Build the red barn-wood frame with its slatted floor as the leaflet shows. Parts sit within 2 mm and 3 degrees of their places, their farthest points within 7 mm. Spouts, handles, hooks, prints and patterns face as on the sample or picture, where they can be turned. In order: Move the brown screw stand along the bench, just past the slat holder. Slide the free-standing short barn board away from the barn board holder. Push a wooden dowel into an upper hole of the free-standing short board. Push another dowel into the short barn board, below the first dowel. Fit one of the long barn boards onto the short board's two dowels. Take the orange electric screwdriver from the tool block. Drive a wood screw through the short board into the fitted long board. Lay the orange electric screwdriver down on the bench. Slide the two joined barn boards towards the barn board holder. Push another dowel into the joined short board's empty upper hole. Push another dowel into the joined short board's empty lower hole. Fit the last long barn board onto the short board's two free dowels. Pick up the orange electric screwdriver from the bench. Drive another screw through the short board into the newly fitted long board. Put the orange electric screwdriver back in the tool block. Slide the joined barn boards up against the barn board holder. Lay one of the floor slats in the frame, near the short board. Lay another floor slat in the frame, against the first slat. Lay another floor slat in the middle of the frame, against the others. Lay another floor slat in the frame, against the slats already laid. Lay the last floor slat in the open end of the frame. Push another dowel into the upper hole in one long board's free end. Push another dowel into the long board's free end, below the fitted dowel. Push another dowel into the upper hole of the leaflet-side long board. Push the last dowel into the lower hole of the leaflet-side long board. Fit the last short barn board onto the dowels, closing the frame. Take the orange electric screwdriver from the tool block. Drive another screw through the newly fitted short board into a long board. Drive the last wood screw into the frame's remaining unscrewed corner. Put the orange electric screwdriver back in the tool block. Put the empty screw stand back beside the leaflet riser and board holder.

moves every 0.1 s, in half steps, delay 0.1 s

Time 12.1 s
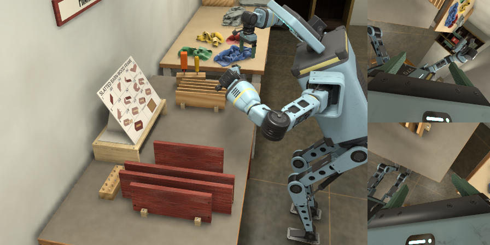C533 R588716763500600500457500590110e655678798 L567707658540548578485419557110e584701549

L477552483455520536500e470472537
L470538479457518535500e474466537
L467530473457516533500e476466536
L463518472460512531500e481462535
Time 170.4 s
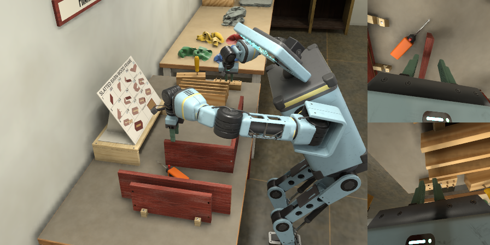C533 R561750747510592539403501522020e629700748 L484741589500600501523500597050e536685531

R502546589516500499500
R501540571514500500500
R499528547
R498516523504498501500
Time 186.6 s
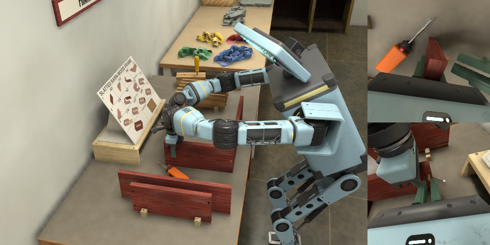C533 R475751599480551416403500523018e551722688 L483765588500600499523501597019e534697532

R540496583517500495500e525470579
R548494594521500494500e530460582 L502500498
R550492597523498494500e535456579
R550494597525498494500
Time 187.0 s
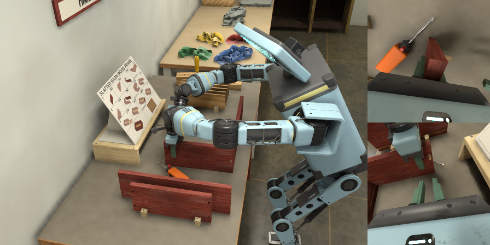C533 R483750617481561423403500524020e557716704 L483765588500600499523501597019e534697532

R550494597525500494500
R550494597525500494500
R551494599525498494500
R551494599525498494500e545464551
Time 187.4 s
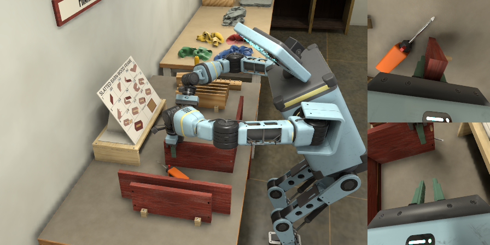C533 R494749638484575436403499523020e566708719 L483765588500600499523501597019e534697532

R551494599525500494500
R551494599527500494500
R551498599525500492500
R551498599525500492500
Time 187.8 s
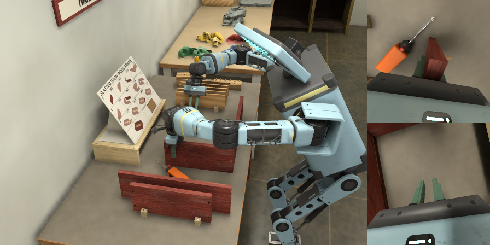C533 R506748660488587452403499523020e577702730 L483765588500600499523501597019e534698532

R551500599525498494500e552480534
R550500597525498494500
R551500601525500494500
R551502599525500494500
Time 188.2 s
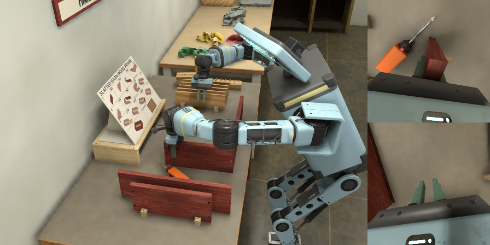C533 R517748682492595469403500523020e589698738 L483765588500600499523501597019e534697532

R549500599525500494500
R549500599525500494500
R551500599525500494500e554494520
R551500599525498494500e551494516
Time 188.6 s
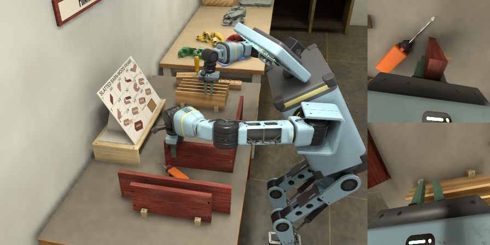C533 R528748704496599487403500523020e601698743 L483765588500600499523501597019e534697532

R551500601527498494500
R551500601527500494500
R551498601525500494500
R550498597525500494500
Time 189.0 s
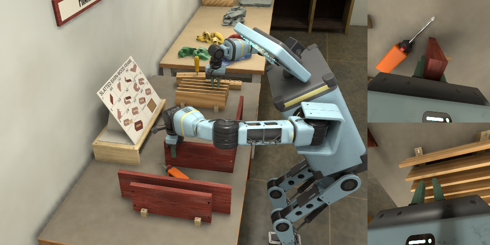C533 R540748727501600507403500522020e613698746 L483765588500600499523501597019e534697532

R551500599525500494500
R551502599525500494500
R548508598525500494500
R545520592525500494500
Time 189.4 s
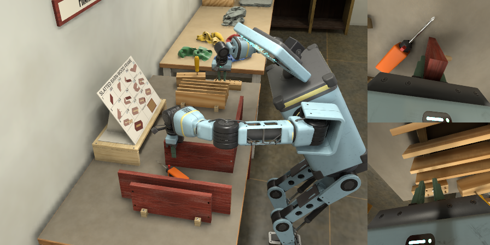C533 R551748749506597525403500522020e624699748 L483765588500600499523501597019e534697532

R545532588525500494500
R541540578524500496500
R533540566520500497500
R524530547516500497500
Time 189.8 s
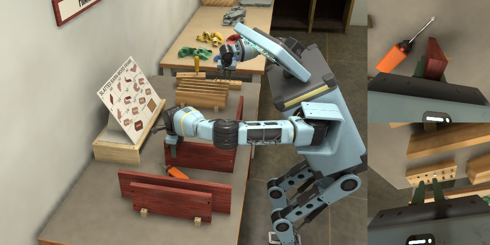C533 R561755768510590542403500523020e633701748 L483765588500600499523501597019e534697532

R514518526510500498500
R506508511
hold
hold
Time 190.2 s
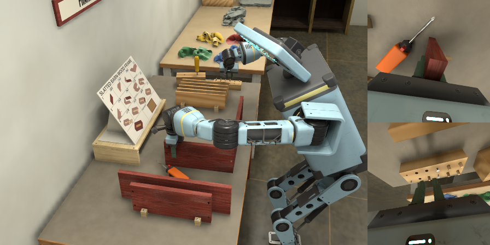C533 R565760775511587549403500523020e635701748 L483765588500600499523501597019e534697532

hold
hold
hold
R500498498
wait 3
R503504504
R504508510
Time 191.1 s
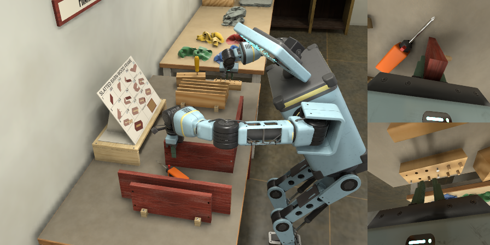C533 R565760775511587549403500523020e635701748 L483765588500600499523501597019e534697532

R505512517
R506518523
R506522527
R508524525
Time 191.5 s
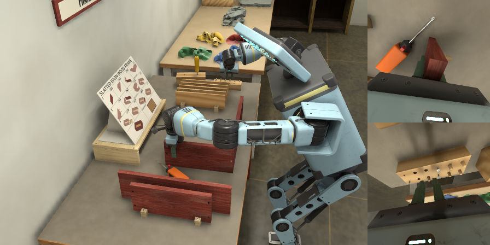C533 R566762779511587549403500523020e635701748 L483765588500600499523501597019e534697532

R505522517
R501518508
R500512502
R502508500
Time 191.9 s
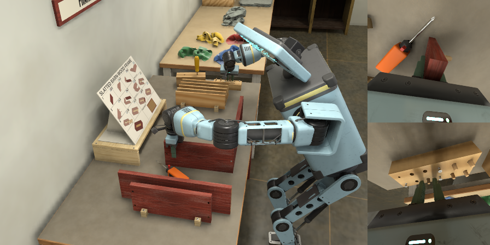C533 R567767783511587549403500523020e635701748 L483765588500600499523501597019e534697532

hold
hold
R500502500500500500480
hold
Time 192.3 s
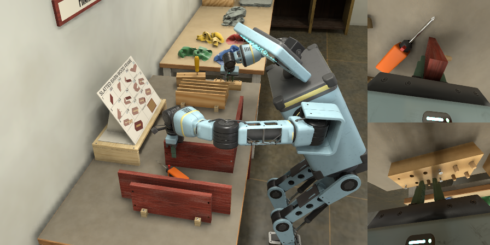C533 R567768783511587549403500523020e635701748 L483765588500600499523501597019e534697532

hold
hold
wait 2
R500498500
R500492500
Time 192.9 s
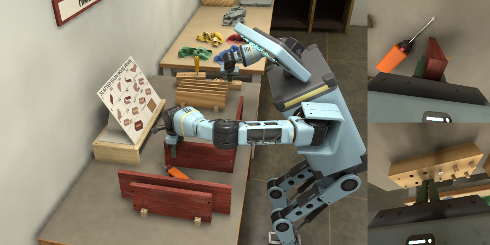C533 R567768783511586549403500523006e635701748 L483765588500600499523501597019e534697532

R500480500
R500470498
R496460490498500500500
R491452481494500501500
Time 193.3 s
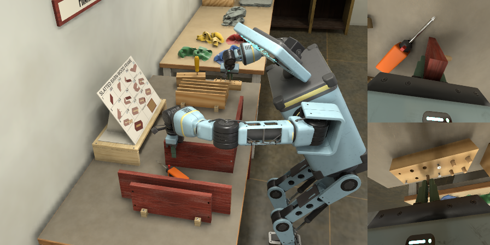C533 R567764783511587549403500523006e636701748 L483765588500600499523501597019e534697532

R480442465488500502500
R473434446482500503500
R466434430478500504500
R463440425476500504500
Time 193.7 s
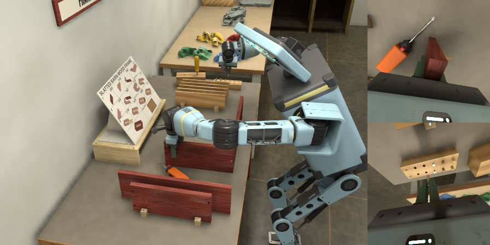C533 R562750773509591539403500522006e635700748 L483765588500600499523501597019e534697532

R458454416477500506500
R455470410477500506500
R452484404476500504500
R449494401476500504500
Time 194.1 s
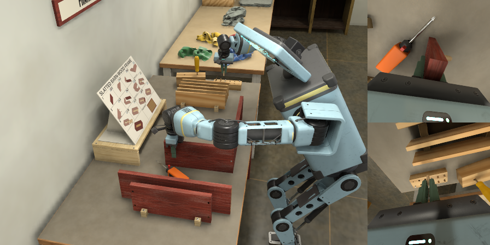C533 R553741754505597523402500522006e627699748 L483765588500600499523501597019e534697532

R449500397477500506500
R448502395475500506500e450492494 Le499502496
R449502397475500506500
R449500399477502506500
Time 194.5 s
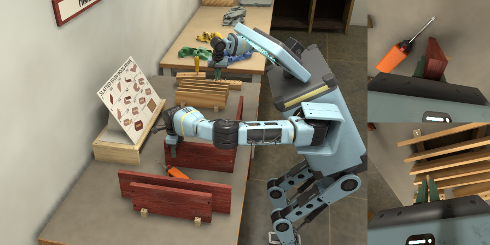C533 R541740731501600505402500522006e616698747 L483765588500600499523501597019e534698532

R449502399477500506500
R449500397477500506500
R449498399475500506500
R451500399475500506500
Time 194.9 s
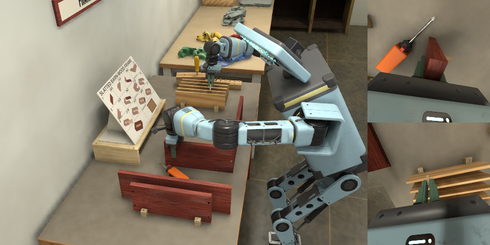C533 R530740709497599487403500522006e604698744 L483765588500600499523501597019e534698532

R449500397477500506500e444500477
R449500399477500506500e445500474
R449500399477500506500e449506474
R451504399477500506500
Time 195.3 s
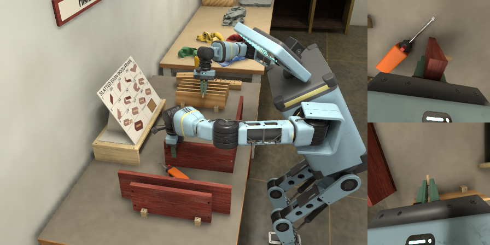C533 R518740686493595470403500522006e591699739 L483765588500600499523501597019e534697532

R451508401477500506500
R451512401475500506500
R450516403475500506500e451522463
R452522404477502506500e453522461
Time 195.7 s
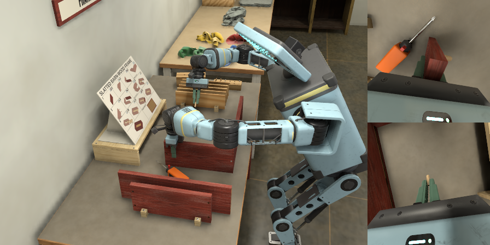C533 R507742664489588453402500522006e579703732 L483765588500600499523501597019e534697532

R452528402477502506500e454530457
R452530406477500506500e456538452
R452534406477500506500e459542450
R454538406477500508500e461544446
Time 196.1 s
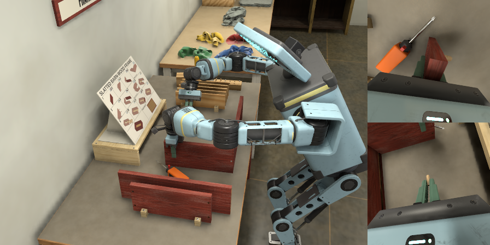C533 R496748643486577438403501522006e569709722 L483765588500600499523501597019e534697532

R454538406477500508500e464546441
R453536408477502506500e467548434
R452538406477502506500e468550426
R453538408477500506500
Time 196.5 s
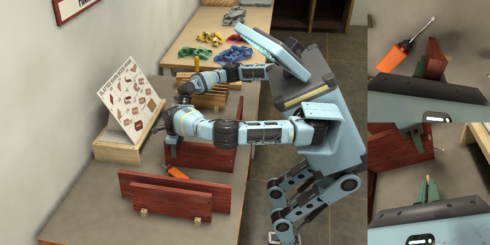C533 R486757622483565426403501523006e560719708 L483765588500600499523501597019e534697532

R458532418479500506500
R465528433483500505500
R474520454489502506500
R485512472492502503500
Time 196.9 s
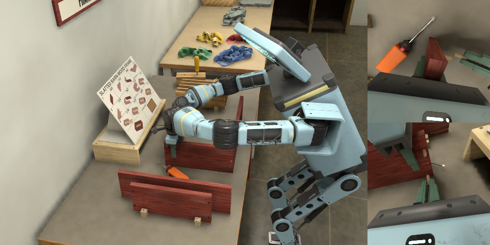C533 R477763605481552417403501522006e555729691 L483765588500600499523501597019e534697532

R494504489
R499502496
hold
hold
hold
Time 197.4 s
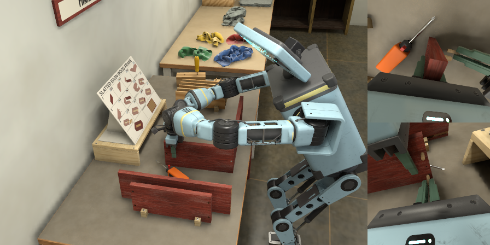C533 R476764603480550416403500523006e554732687 L483765588500600499523501597019e534698532

hold
hold
R498500502
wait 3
R500504498
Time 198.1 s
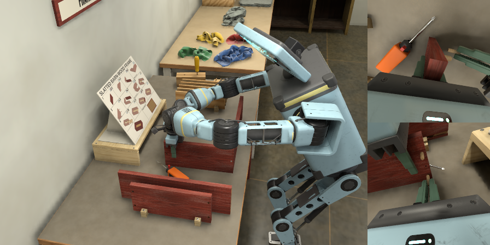C533 R476764603480550416403500523006e554732687 L483765588500600499523501597019e534698532

R499508494
R498516490500498500500
R496522487
R495524483
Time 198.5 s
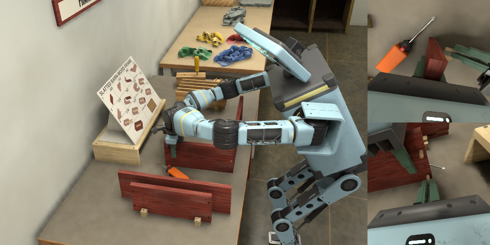C533 R475767601481550416403500522006e554732685 L483765588500600499523501597019e534698532

R495522485
R498516488
R499512494
R499506496
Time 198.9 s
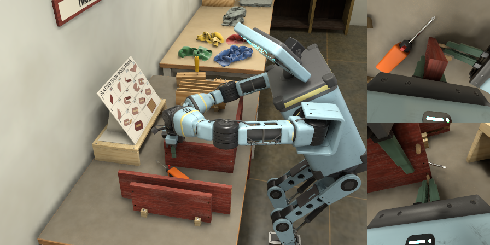C533 R475771598481550416403500522006e554734680 L483765588500600499523501597019e534697532

R499502496
R499500494
R499500494
R497500492
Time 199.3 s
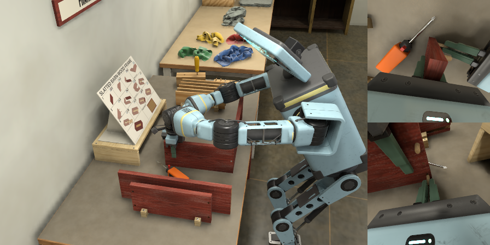C533 R474772597481550416403500522006e554734678 L483765588500600499523501597019e534698532

R496500490
R498498490
R499498492
R497500494
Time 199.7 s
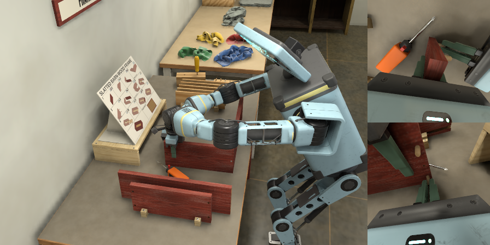C533 R474772596481550416402500522006e553734677 L483765588500600499523501597019e534698532

hold
hold
R497500492
R496500490
R496498490
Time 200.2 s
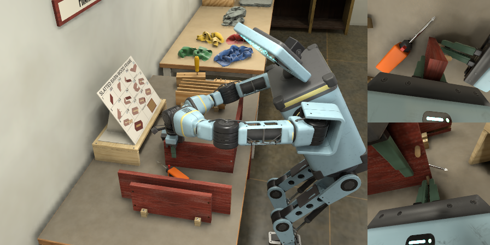C533 R474772595481550416402500522006e553734676 L483765588500600499522501597019e534698532

R496498490
hold
R499498496500500500510e498494500
R499498496500500500509e498494502
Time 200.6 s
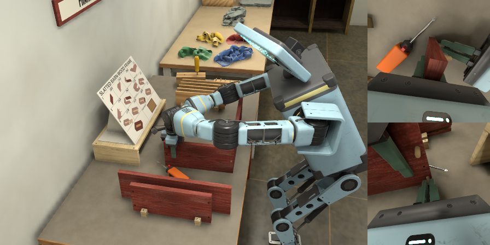C533 R474772595481550416402500522006e553734675 L483765587500600499522501598019e534698531

Re500498502
hold
hold
R501500504
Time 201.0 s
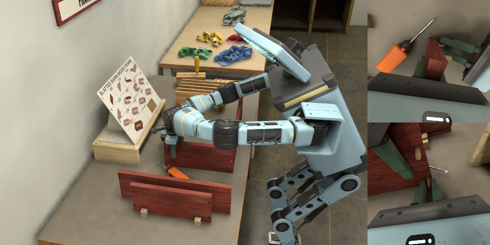C533 R474772594481550416402500522015e552733675 L483765588500600499522501597019e534698531

R501500506
R502498512
R503496516
R505496517
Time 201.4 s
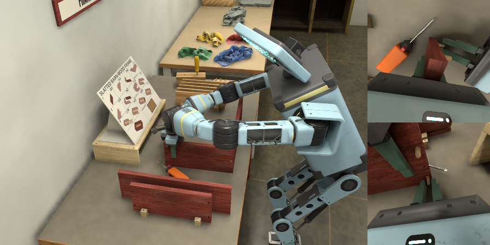C533 R474771596481551416402500522015e553733676 L483765588500600499522501597019e534698532

R505496515
R502498514
R503498508
hold
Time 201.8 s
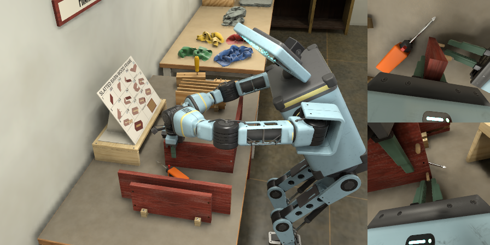C533 R475771599481550416402500522015e553734680 L483765588500600499522501597019e534698532

hold
hold
R500498500500500500485
hold
hold
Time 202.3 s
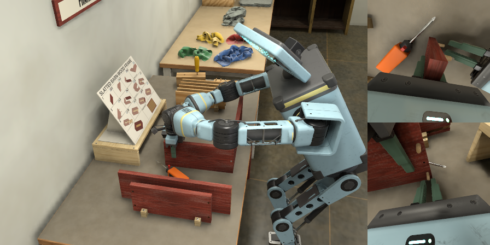C533 R475771599481550416402500522007e554734681 L483765588500600499522501597019e534698532

hold
R500500500
R500500498
R499500492
R498500488 L501500504
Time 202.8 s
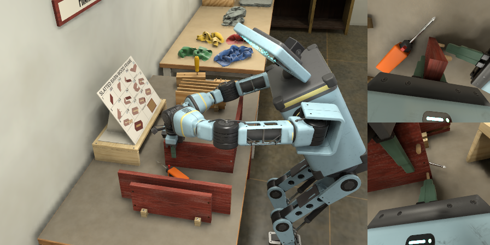C533 R475771599481550416402500522000e553734680 L483765588501600499522501597019e534698532

R495500485 L501500506
R495500483 L502500510
R494500479 L504500513
R496500474 L505500517
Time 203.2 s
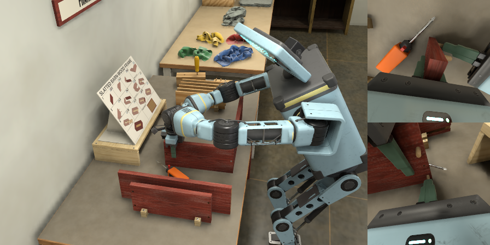C533 R474771597481551416402501522000e553733678 L483765588501600499523501597019e534698532

R496500474 L506500521
R496500474 L506500523
hold
R496500476496500503500
